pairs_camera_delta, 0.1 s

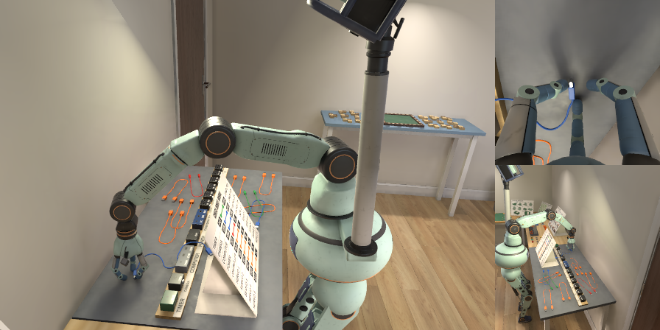R -377 352 1199, -3 91 41, -94 -17 30, 34, tips 0 -25 147, 21 12 147, -22 12 147. Base. Camera 843, 4 -91 -41

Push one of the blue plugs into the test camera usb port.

position x=+0 y=+0 z=+0 grip=+1 thumb thumb_x=+0 thumb_y=+1 thumb_z=+0 index index_x=+0 index_y=+0 index_z=+0 middle middle_x=-1 middle_y=+0 middle_z=+0
